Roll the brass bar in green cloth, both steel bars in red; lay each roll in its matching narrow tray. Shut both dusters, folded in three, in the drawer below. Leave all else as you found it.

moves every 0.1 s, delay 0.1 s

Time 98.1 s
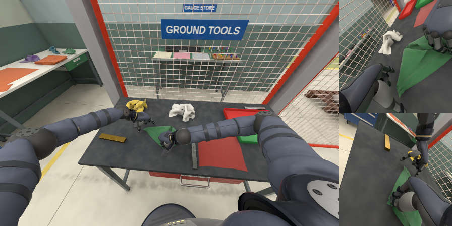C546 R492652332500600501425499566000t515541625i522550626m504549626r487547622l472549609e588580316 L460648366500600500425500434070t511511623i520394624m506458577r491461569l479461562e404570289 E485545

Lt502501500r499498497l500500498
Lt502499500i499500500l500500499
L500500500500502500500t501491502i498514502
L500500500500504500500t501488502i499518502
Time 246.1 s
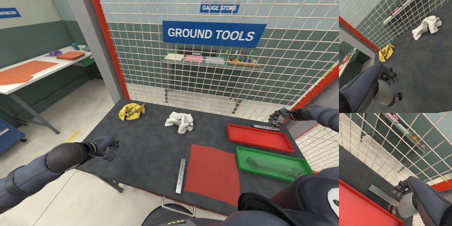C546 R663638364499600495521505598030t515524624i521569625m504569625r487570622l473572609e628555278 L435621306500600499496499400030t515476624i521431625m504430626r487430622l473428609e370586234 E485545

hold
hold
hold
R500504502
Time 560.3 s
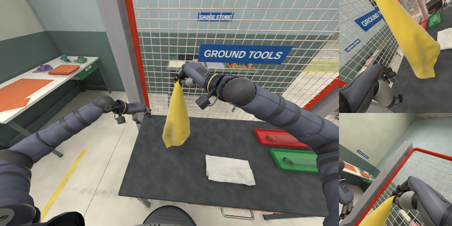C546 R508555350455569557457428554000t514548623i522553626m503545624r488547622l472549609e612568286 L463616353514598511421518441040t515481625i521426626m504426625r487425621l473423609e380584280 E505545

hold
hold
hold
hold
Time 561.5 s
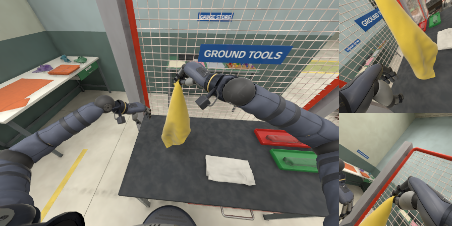C546 R508555350455569557457428554000t514548623i522553626m503545624r488547622l472549609e612568286 L463616353514598511421518441040t515481625i521426626m504426625r487425621l473423609e380584280 E505545

hold
hold
hold
hold
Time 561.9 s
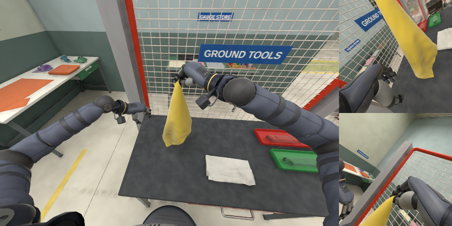C546 R508555350455569557457428554000t514548623i522553626m503545624r488547622l472549609e612568286 L463616353514598511421518441040t515481625i521426626m504426625r487425621l473423609e380584280 E505545

hold
hold
hold
hold
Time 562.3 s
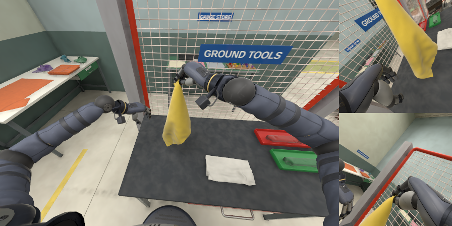C546 R508555350455569557457428554000t514548623i522553626m503545624r488547622l472549609e612568286 L463616353514598511421518441040t515481625i521426626m504426625r487425621l473423609e380584280 E505545

hold
hold
hold
hold
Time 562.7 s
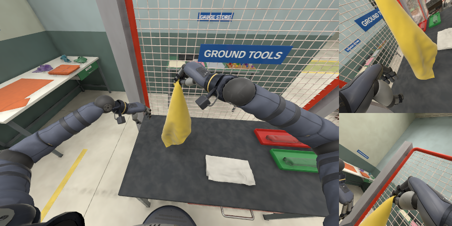C546 R508555350455569557457428554000t514548623i522553626m503545624r488547622l472549609e612568286 L463616353514598511421518441040t515481625i521426626m504426625r487425621l473423609e380584280 E505545

hold
hold
hold
hold
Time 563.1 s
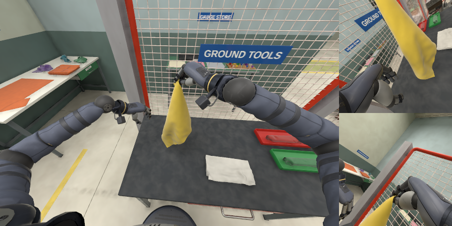C546 R508555350455569557457428554000t514548623i522553626m503545624r488547622l472549609e612568286 L463616353514598511421518441040t515481625i521426626m504426625r487425621l473423609e380584280 E505545

hold
hold
hold
hold
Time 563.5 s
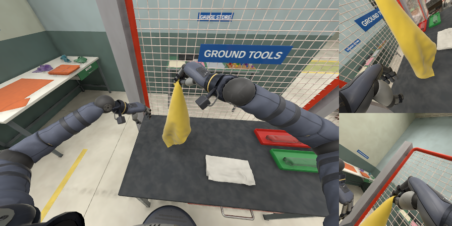C546 R508555350455569557457428554000t514548623i522553626m503545624r488547622l472549609e612568286 L463616353514598511421518441040t515481625i521426626m504426625r487425621l473423609e380584280 E505545

hold
hold
hold
hold
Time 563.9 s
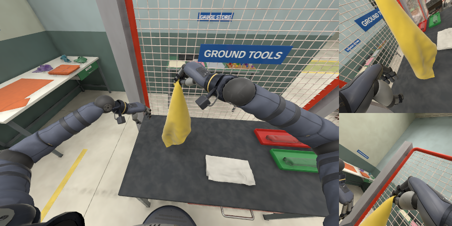C546 R508555350455569557457428554000t514548623i522553626m503545624r488547622l472549609e612568286 L463616353514598511421518441040t515481625i521426626m504426625r487425621l473423609e380584280 E505545

hold
hold
hold
hold
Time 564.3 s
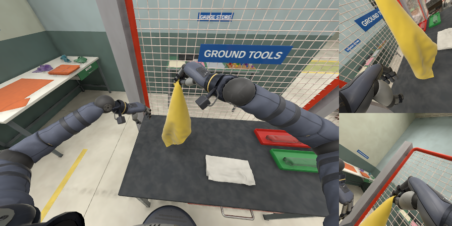C546 R508555350455569557457428554000t514548623i522553626m503545624r488547622l472549609e612568286 L463616353514598511421518441040t515481625i521426626m504426625r487425621l473423609e380584280 E505545

hold
hold
hold
hold
hold
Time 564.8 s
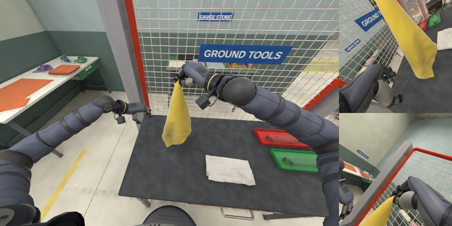C546 R508555350455569557457428554000t514548623i522553626m503545624r488547622l472549609e612568286 L463616353514598511421518441040t515481625i521426626m504426625r487425621l473423609e380584280 E505545

hold
hold
hold
hold
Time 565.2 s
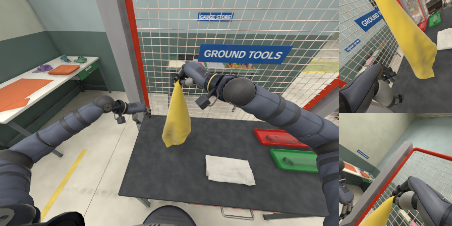C546 R508555350455569557457428554000t514548623i522553626m503545624r488547622l472549609e612568286 L463616353514598511421518441040t515481625i521426626m504426625r487425621l473423609e380584280 E505545

hold
hold
R501500499498504500500
R502500497495507500500
R502500496494509500500
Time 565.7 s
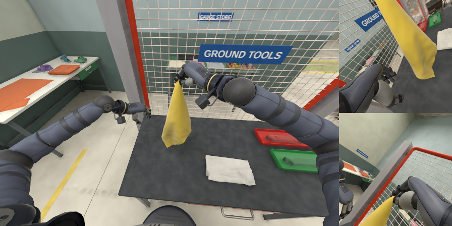C546 R508556350457570557458429556000t514548623i522553626m503545624r488547622l472549609e612568287 L463616353514598511421518441040t515481625i521426626m504426625r487425621l473423609e380584280 E505545

R503501496493510499500
R503502495493511499500
R503501495493511499500
R504501496493511499500
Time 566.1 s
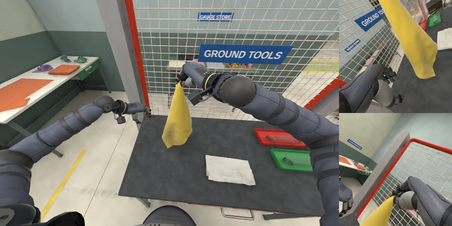C546 R509556348465576555467435569000t514548623i522553626m503545624r488547622l472549609e608566290 L463616353514598511421518441040t515481625i521426626m504426625r487425621l473423609e380584280 E505545

R503501496492511499500
R503501495492511500500
R503501496493511499500
R503501496493511499500
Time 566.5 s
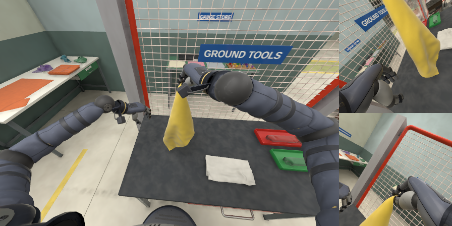C546 R512557345476583550481445582000t514548623i522554626m503545624r488547622l472549609e602562296 L463616353514598511421518441040t515481625i521426626m504426625r487425621l473423609e380584280 E505545

R503502496492511499500
R504502496492511499500e488488509
R504501496493511499500
R504501496493511499500
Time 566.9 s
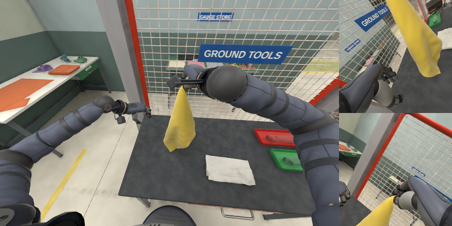C546 R513558344484588544493454589000t514549623i523554627m503545624r488547622l472549609e598559299 L463616353514598511421518441040t515481625i521426626m504426625r487425621l473423609e380584280 E505545

R503501496492511499500
R503501496492511499500e489484507
R503501496493511499500e493479505
R504501496493511499500e493478503
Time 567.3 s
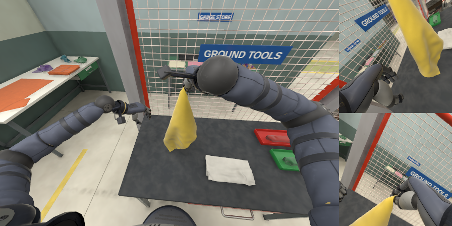C546 R515559342492593536508465593000t514549623i523554627m503545624r488547622l472549609e592554302 L463616353514598511421518441040t515481625i521426626m504426625r487425621l473423609e380584280 E505545

R504501496492511499500e492478503
R504502496492511499500e493479502
R503501497493511500500e494479501
R504501497493511500500e493483501
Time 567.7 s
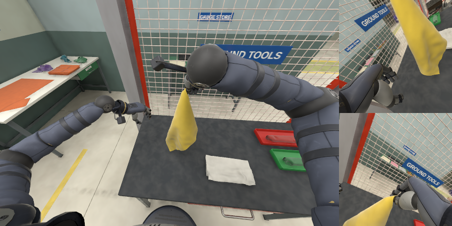C546 R517560340499597525526476594000t514549623i523555627m503545624r488547622l472549609e588543304 L463616353514598511421518441040t515481625i521426626m504426625r487425621l473423609e380584280 E505545

R504501497493511499500e494480500
R504502496492511499500e496473497
R504501496492510499500e496474496
R503500497494509499500e496481497
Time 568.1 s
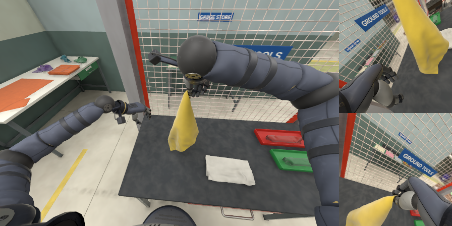C546 R519561338503599514541486590000t514549623i523555627m503545624r488547622l472549609e586533303 L463616353514598511421518441040t515481625i521426626m504426625r487425621l473423609e380584280 E505545

R503500498496507500500i496476489e497488498
hold
R501500500499501500500
hold
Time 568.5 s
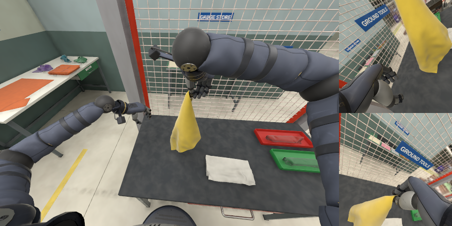C546 R520561337504600508548491587000t514549623i523555627m503545624r488547622l472549609e585529302 L463616353514598511421518441040t515481625i521426626m504426625r487425621l473423609e381584280 E505545

hold
hold
hold
R499500500
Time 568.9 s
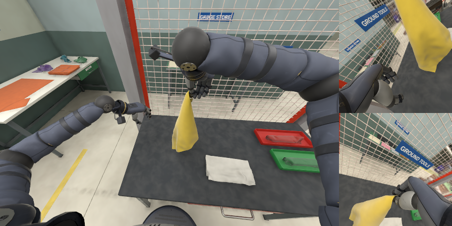C546 R520561337504600508549491587000t514549623i523555627m503545624r488547622l472549609e585530302 L463616353514598511421518441040t515481625i521426626m504426625r487425621l473423609e380584280 E505545

hold
hold
R500500499
hold
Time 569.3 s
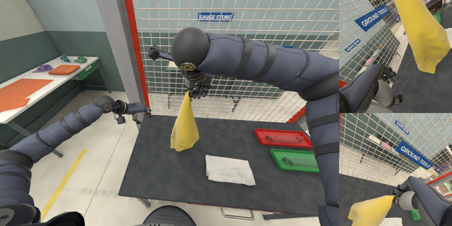C546 R520562337504600508549491587000t514549623i523555627m503545624r488547622l472549609e585530302 L463616353514598511421518441040t515481625i521426626m504426625r487425621l473423609e380584280 E505545

hold
hold
R500500500
hold
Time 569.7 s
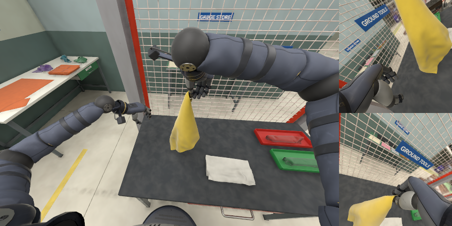C546 R520562337504600508549491587000t514549623i523555627m503545624r488547622l472549609e585530302 L463616353514598511421518441040t515481625i521426626m504426625r487425621l473423609e380584280 E505545

hold
hold
hold
hold
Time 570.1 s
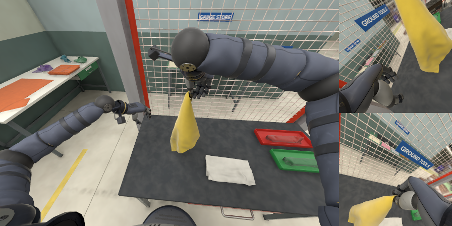C546 R520562337504600508549491587000t514549623i523555627m503545624r488547622l472549609e585530302 L463616353514598511421518441040t515481625i521426626m504426625r487425621l473423609e380584280 E505545

hold
hold
hold
hold
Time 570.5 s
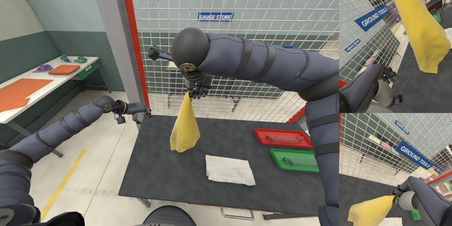C546 R520562337504600508549491587000t514549623i523555627m503545624r488547622l472549609e585530302 L463616353514598511421518441040t515481625i521426626m504426625r487425621l473423609e380584280 E505545

hold
hold
hold
hold
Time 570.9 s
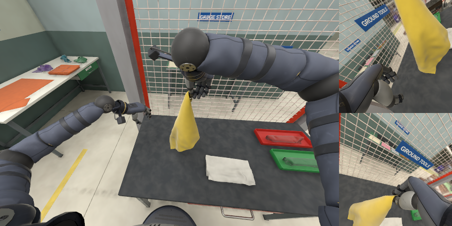C546 R520562337504600508549491587000t514549623i523555627m503545624r488547622l472549609e585530302 L463616353514598511421518441040t515481625i521426626m504426625r487425621l473423609e380584280 E505545

hold
hold
hold
hold
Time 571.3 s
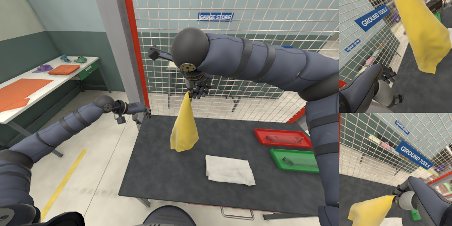C546 R520562337504600508549491587000t514549623i523555627m503545624r488547622l472549609e585530302 L463616353514598511421518441040t515481625i521426626m504426625r487425621l473423609e380584280 E505545

hold
hold
hold
hold
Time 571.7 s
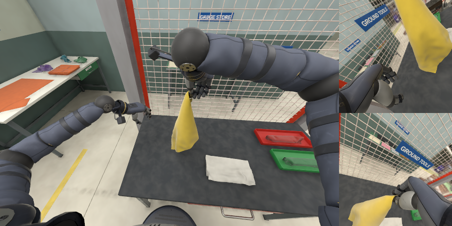C546 R520562337504600508549491587000t514549623i523555627m503545624r488547622l472549609e585530302 L463616353514598511421518441040t515481625i521426626m504426625r487425621l473423609e380584280 E505545

hold
hold
hold
hold
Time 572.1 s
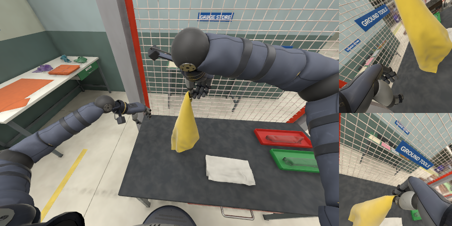C546 R520562337504600508549491587000t514549623i523555627m503545624r488547622l472549609e585530302 L463616353514598511421518441040t515481625i521426626m504426625r487425621l473423609e380584280 E505545

hold
hold
hold
hold
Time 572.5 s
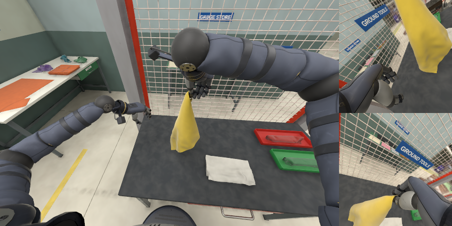C546 R520562337504600508549491587000t514549623i523555627m503545624r488547622l472549609e585530302 L463616353514598511421518441040t515481625i521426626m504426625r487425621l473423609e380584280 E505545

hold
hold
hold
hold
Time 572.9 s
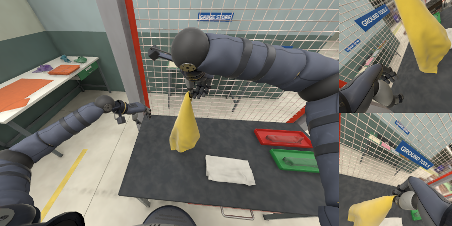C546 R520562337504600508549491587000t514549623i523555627m503545624r488547622l472549609e585530302 L463616353514598511421518441040t515481625i521426626m504426625r487425621l473423609e380584280 E505545

hold
R499500500500499500500 L499500499
R495499501502497499500e499492498 L494500498500502500500
R490497502503494499500e496489498 L488500497500503500500
R485496502504491499500e495486497 L483501495500504500500
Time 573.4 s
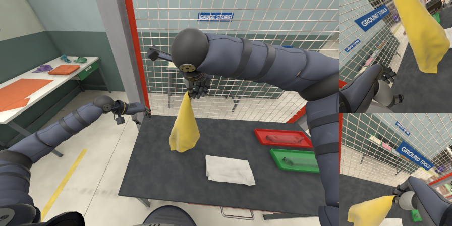C546 R518561337505599510545489588000t514549623i523555627m503545624r488547622l472549609e583527302 L461616353514598511420518443040t515481625i521426626m504426625r487425621l473423609e378583278 E505545

R482497503505490499500e494483496 L480502493500505500500
R481497504506490499500e493481495 L479502493500506500500
R481498504506489498500e492482495 L480502493500506500500
R481498504506489498500e492485496 L481503493499505500500
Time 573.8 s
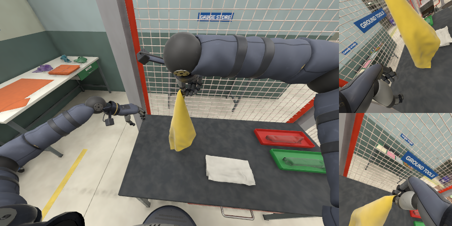C546 R512560339505598517533483593000t514549623i523555627m503545624r488547622l472549609e582521301 L454617350515598510416518449040t515481625i521426626m504426625r487425621l473423609e375581274 E505545

R482498504505489499500e493491498 L481503493499505500500
R482499504505489499500 L481504493500506500500
R481500504506489499500 L481504492500505500500
R480500504505490499500 L481504492500505501500
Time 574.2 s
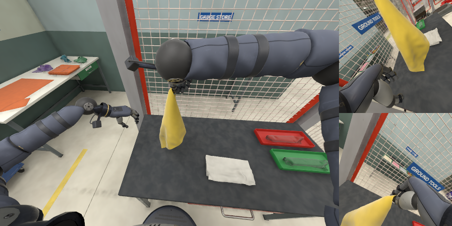C546 R503560341504597526516474595000t514549623i523555627m503545624r488547622l472549609e578517300 L445618347516598508412518456040t515481625i521426626m504426625r487425621l473423609e372578269 E505545

R480500504504491500500 L482504492499506500500
R481501504503492500500 L482504491499506500500
R481501505503493500500 L482504491500505500500
R481501505503493501500 L482505490500505500500
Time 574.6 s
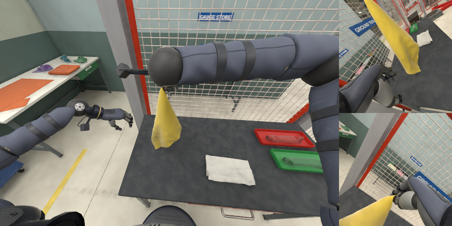C546 R493560344501595533501467595000t514549623i523554627m503545624r488547622l472549609e573518302 L436620343516598506408517464040t515481625i521426626m504426625r487425621l473423609e368574263 E505545

R480502504502493501500 L483506490500506500500
R480503503502494500500 L483506490500506500500
R481503504503494500500 L483506490499505500500
R483502503502494501500 L487505491500504500500
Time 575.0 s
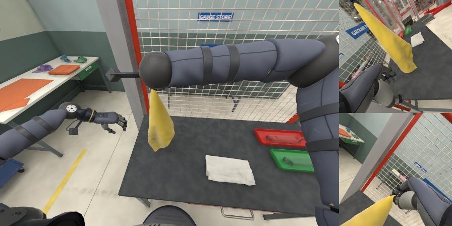C546 R485561345498594535493465593000t514549623i523554627m503545624r488547622l472549609e569520303 L429622339517598505406518471040t515481625i521426626m504426625r487425621l473423609e366572260 E505545

R488502502501496501500 L491504494500503501500
R495501501501498500500 L495502496500502501500
hold
R501500500
